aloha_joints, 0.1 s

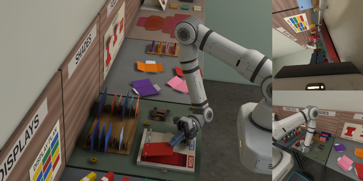R joints 24 69 135 101 84 76, 426 75 67, 52 84 -18, -23 -7 -97, 2. Torso joints 603. Base. Camera 413 1366 1067, 11 -85 -51, -99 -16 5
[0.420, 1.200, 2.349, 1.765, 1.458, 1.326, 0.02, 0.603, 0.000, 0.000, 0.000]

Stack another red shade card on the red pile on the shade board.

[0.420, 1.208, 2.344, 1.766, 1.458, 1.323, 0.00, 0.603, 0.000, 0.000, 0.000]
